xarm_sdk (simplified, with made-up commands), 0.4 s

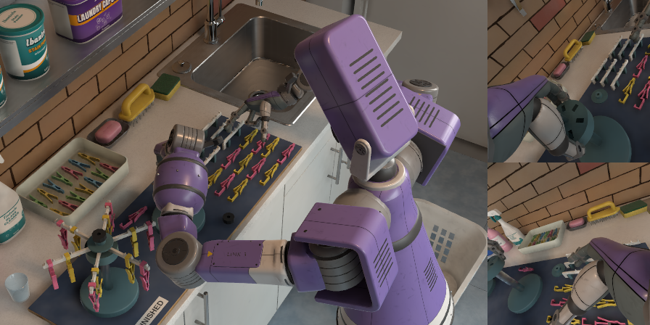R 458 -284 160, 0 82 -57, 98 -12 -17, 96, tips 15 -12 123, 24 105 124, 6 106 125, -10 40 66. L 524 -37 180, 0 0 -100, -86 51 0, 66, tips 15 -8 124, 24 -89 125, 6 -89 125, -10 -40 64. Base. Camera -263 1072 1477, 35 -65 -68, -88 -48 1
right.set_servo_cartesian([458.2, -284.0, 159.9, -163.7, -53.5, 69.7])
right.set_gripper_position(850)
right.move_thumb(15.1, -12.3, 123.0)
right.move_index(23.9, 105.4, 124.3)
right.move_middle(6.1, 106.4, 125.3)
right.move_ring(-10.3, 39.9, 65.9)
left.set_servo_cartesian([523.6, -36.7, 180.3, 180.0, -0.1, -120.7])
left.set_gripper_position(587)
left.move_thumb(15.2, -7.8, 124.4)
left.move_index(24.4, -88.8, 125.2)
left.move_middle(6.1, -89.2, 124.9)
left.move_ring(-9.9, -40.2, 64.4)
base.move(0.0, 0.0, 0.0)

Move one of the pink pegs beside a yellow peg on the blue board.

right.set_servo_cartesian([458.1, -283.9, 159.7, -163.6, -53.5, 69.7])
right.move_thumb(14.9, -12.0, 123.1)
right.move_index(24.0, 105.5, 124.3)
right.move_ring(-10.3, 39.9, 65.8)
left.set_servo_cartesian([518.2, -31.8, 203.9, 180.0, -0.1, -120.7])
left.set_gripper_position(448)
left.move_thumb(19.2, -55.8, 111.4)
left.move_index(21.9, -60.9, 122.2)
left.move_middle(6.1, -63.1, 119.9)
left.move_ring(-9.9, -40.2, 60.4)
base.move(0.0, -0.1, 0.0)
